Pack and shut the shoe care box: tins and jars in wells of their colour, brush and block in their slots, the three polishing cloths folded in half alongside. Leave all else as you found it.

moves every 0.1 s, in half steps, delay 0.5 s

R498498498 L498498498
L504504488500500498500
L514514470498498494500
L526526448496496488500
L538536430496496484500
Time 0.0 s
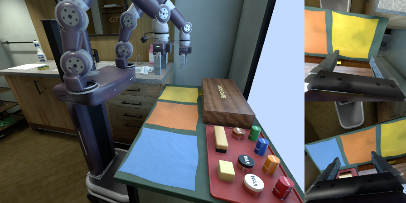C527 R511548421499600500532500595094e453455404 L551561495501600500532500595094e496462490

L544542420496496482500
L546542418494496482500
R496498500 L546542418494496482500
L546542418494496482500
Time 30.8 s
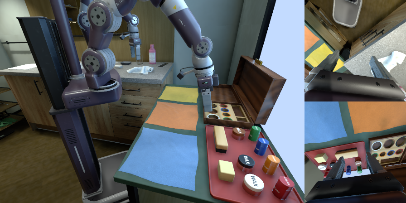C527 R556574380520598496526499597065e495468391 L469547515500600500455499589094e419450489

R479498453500510500500 B501500524
R479498454499510502500 B500500525
R478498453499510502500 B499500524
R476498453498510499500 B500500524
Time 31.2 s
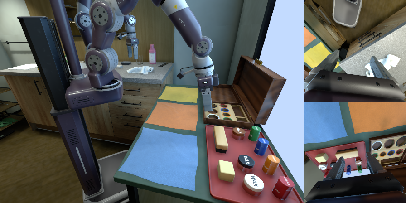C527 R556574380520598495526500597065e496468392 L464547518500600500449499586094e415450489

R475498451498510499500 B500500525
R478498452500512500500 B500500525
R477498451500512500500 B500500526
R476498449499510502500 B500500526
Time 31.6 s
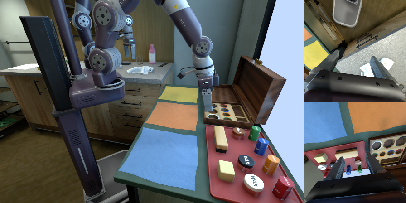C527 R556574380520598496526499597065e498467393 L458547522500600500443499582094e412450489

R476498450497510500500 B500500525
R477498450498510499500 B500500525
R477498451500510500500 B500500526
R476498452499512501500 B500500526
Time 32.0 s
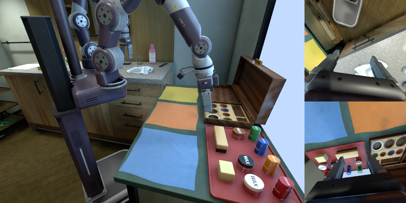C527 R556574380520598496526499597065e498466395 L452547524500600500437499578094e408450489

R476498450499512501500 B500500526
R475498451500510500500 B500500526
R476498450500510500500 B500500526
R476498451497510500500 B500500525
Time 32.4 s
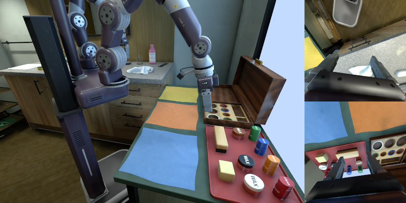C527 R555574380521598495526499597065e499466396 L445547527500600500431499573094e404450488

R477498451497510500500 B500500525
R477498453500510500500 B500500525
R478498453500510500500 B500500525
R476500452498512501500 B500500525
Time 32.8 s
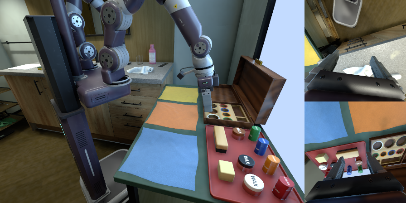C527 R555574380520598496526499597065e500465398 L438547529500600500426499567094e400450487

R477498452498512501500 B500500525
R478498454500510500500 B500500524
R478498456500510500500 B500500523
R479498456498510501500 B500500523
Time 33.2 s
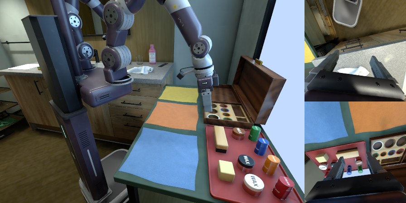C527 R555574380520598496526499597065e501465400 L431547530500600500421499562094e397450485

R479498454497510499500 B500500524
R479498456497508499500 B500500522
R479498459500508500500 B500500522
R481498460500508500500 B500500521
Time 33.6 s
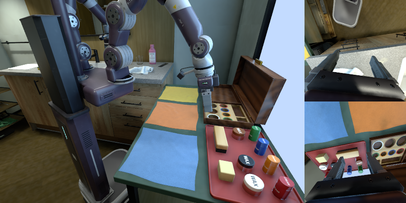C527 R555574380520598496526499596065e502465401 L424547531500600500417499556094e393450484

R481498460498508501500 B500500521
R480498461498508501500 B500500521
R482498462500510500500 B500500520
R482498464500510500500 B500500519
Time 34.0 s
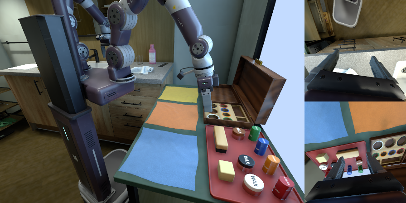C527 R555574379520598495526499596065e502465403 L417547531500600500413499550094e390450482

R482498464498508501500 B500500519
R484498466498506501500 B500500518
R485500467500506500500 B500500517
R484500470500506500500 B500500516
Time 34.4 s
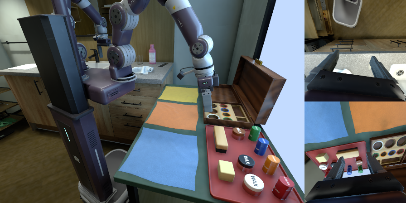C527 R555574379520598495526499597065e503466404 L412547531500600500410499544094e387450480

R485498470498506501500 B500500516
R486498471498508501500 B500500515
R487498473500508500500 B500500514
R486498475499506498500 B500500513
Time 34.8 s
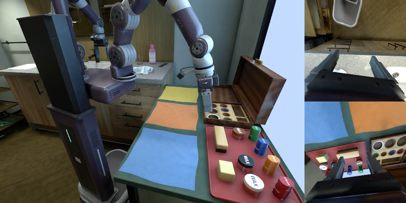C527 R555574379520598495526499596065e503466406 L406547530500600500408499539094e385450478

R487498477499504498500 B500500513
R488498479500504500500 B500500512
R491498480498504501500 B500500511
R492498482498504501500 B500500510
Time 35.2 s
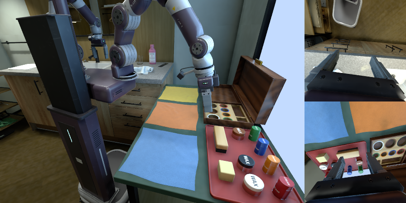C527 R555574379520598495527499596065e504467407 L402547530500600500406499535094e383450477

R490498482500504500500 B500500509
R491498484500504500500 B500500509
R492498488 B500500508
R493498490500502500500 B500500507
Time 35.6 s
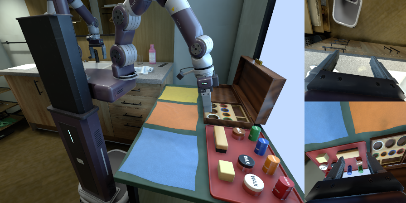C527 R555574379520598495527499596065e504467408 L398547529499600500405499531094e381450475

R495498489500504500500 B500500505
R495498491 B500500504
R496498493 B500500504
B500500503
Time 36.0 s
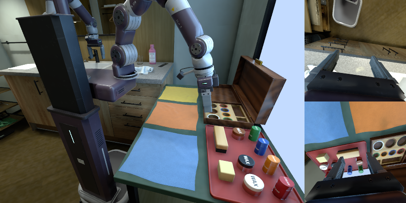C527 R555574379520598495527499596065e504467409 L396547528499600500404499528094e380450474

R498498499 B500500502
R498498499
R501498510
R499498517500498500500 B499498500
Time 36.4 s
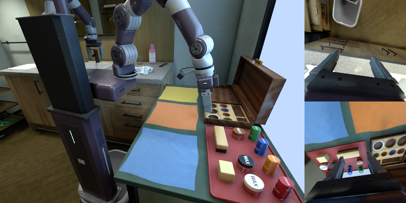C527 R555574379520598495527499596065e504467409 L394547528499600500404499527094e380450474

R494498516 B498496500
R491498511 B497494500
R487500512 B496492500
R484500515 B496490500
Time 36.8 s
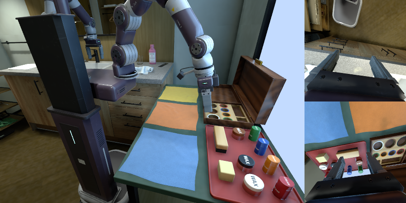C527 R555574379520598495526499597065e504467409 L394547528499600500403499526094e379450474

R480498518 B495488500
R481496520 B494487500
R478500523 B494487500
R478500523 B494486500
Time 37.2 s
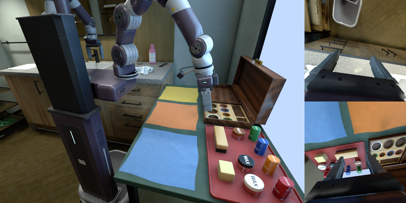C527 R556574381520598495525500597065e505466409 L395547527499600500403499526094e380450472

R476498524 B493485500
R478498523 B493486501
R478498523 B494486501
R476498524 B494487500
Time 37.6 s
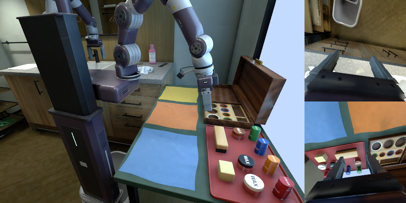C527 R556574381520598495525500597065e506465408 L398547523499600500403499526094e384450469

R479498521 B494488500
R482500518 B495489500
R485498515 B496491500
R489498512 B497493500
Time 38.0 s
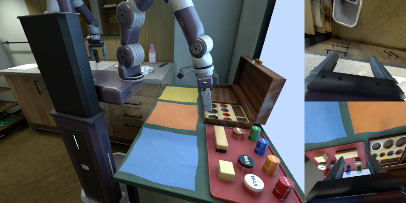C527 R556574381520598495525500597065e507463406 L403547518499600500403499526094e389450464

R490498509 B498495500
R492498507 B498497500
hold
hold
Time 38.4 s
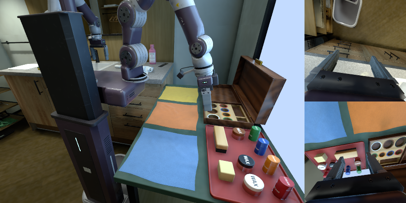C527 R556574382520598495525500597065e509461405 L407547514499600500403499526094e393450460

hold
R501498502
hold
hold
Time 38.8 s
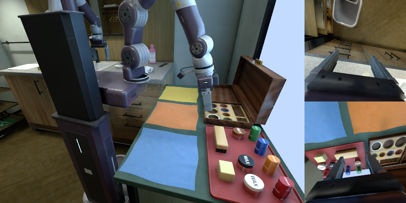C527 R556574381520598495525500597065e509461404 L409547512499600500403499526094e395450458

R519510494501500502500
R544522487501500504500
R569536480502500508500
R585544475503500510497
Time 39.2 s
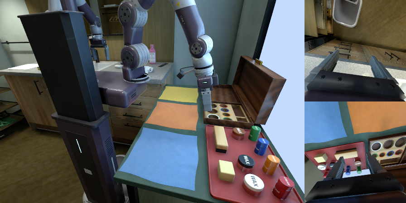C527 R556574381520598495525499597065e509460404 L409547512499600500403499526094e395450458

R592548473501502510500
R592548473500502506500
R581552479501500504500
R563554482501500504500
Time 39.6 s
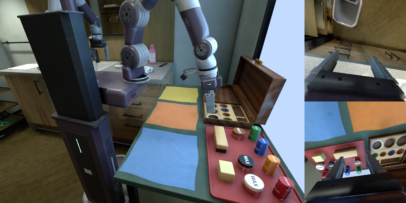C527 R560577380518598496525499597065e514463402 L408547512500600500403500526094e395450458

R538554489
R517550495
R504540499
R500528500
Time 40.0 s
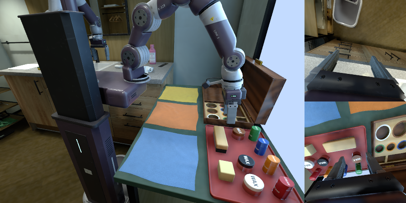C527 R579587375510599497526500597062e532476395 L409547512500600500403500526094e395450458

R500514500
hold
hold
hold
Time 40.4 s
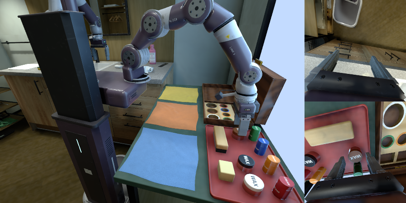C527 R589599372508600498526500597062e542489392 L409547512500600500403499526094e395450458

hold
hold
R499496502
hold
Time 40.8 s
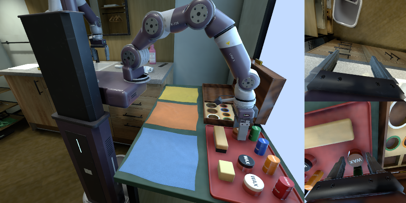C527 R589603372508600498526500597062e543492391 L409547512499600500403499526094e395450458

hold
hold
R498498501500500500495
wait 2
R499498502500500500495
hold
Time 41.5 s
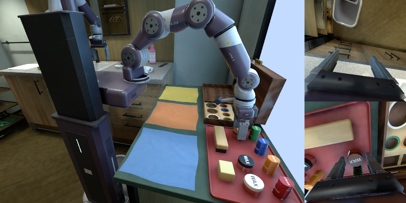C527 R589603372509600498526500597062e543492392 L409547512499600500403499526094e395450458

R498498501500500500495
hold
R498498501500500500495
hold
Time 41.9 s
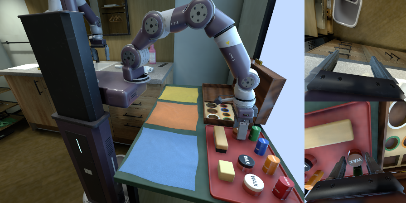C527 R589603372508600498526500597052e543492392 L409547512499600500403499526094e395450458

R499498502500500500495
hold
hold
hold
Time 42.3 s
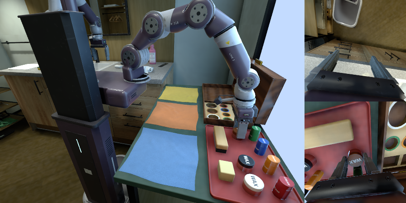C527 R589603372508600498526500597045e543492392 L409547512499600500403499526094e395450458

hold
R498486501
R498472501
R499456502
R496448507
R491452532
R488462558
R484480580
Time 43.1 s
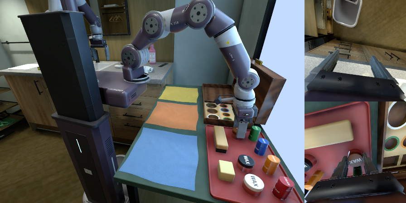C527 R589602372508600498526500597045e543491392 L409547512499600500403499526094e395450458

R481492591
R479498593
R478500596
R478500596
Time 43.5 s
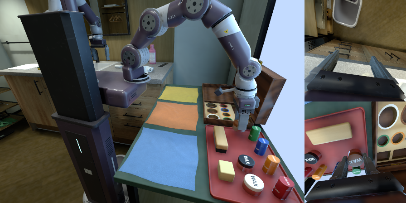C527 R588592375509600498526500597045e539484395 L409547512499600500403499526094e395450458

R478500596
R479502593
R481508585
R487520556
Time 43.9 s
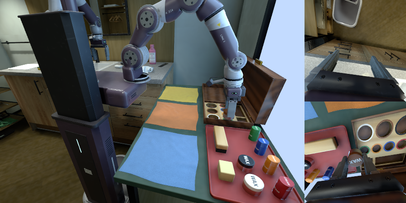C527 R584590393508600497526501597045e537478405 L409547512499600500403499526094e395450458

R493532525
R498532507
R500522500
hold
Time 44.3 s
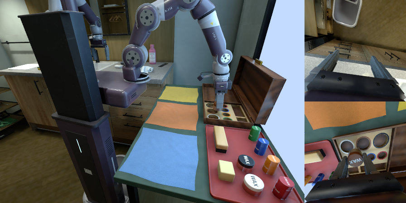C527 R580590413508600497526501597045e536476416 L409547512499600500403499526094e395450458

hold
R496498501
hold
hold
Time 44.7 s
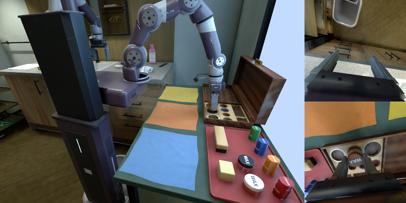C527 R579596420508600498526500597045e538479421 L409547512499600500403499526094e395450458

R498498499
R498500499
R498502499
R498504501
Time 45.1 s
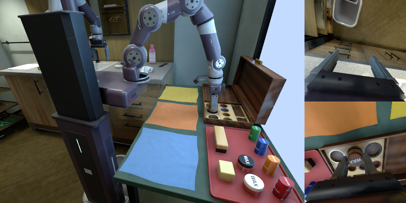C527 R579598420508600498526500597045e539480421 L409547512499600500403499526094e395450458

R498506501
R498508501
R498510499
R498510499
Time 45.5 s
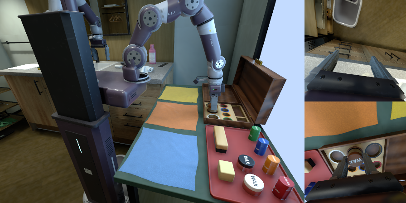C527 R579598420508600498526500597045e539480421 L409547512499600500403499526094e395450458

R498508501
R498504501
R498502501
hold
